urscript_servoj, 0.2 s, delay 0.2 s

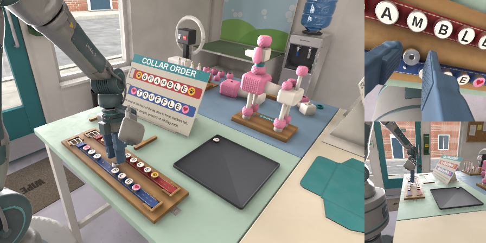R joints -20 13 128 -11 47 -152, 387 95 872, -6 -17 -98, 1 -99 17, 30. Torso joints 67. Base. Camera 44 -446 1370, 66 56 -50, 66 -75 4
servoj([-0.3526, 0.2219, 2.2304, -0.1907, 0.8168, -2.6542])
rq_move(169)
set_torso([0.067])
set_base([0.000, 0.000, 0.0000])

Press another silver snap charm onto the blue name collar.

servoj([-0.3141, 0.3411, 2.1051, -0.0988, 0.9905, -2.7825])
set_base([0.000, 0.000, 0.0002])
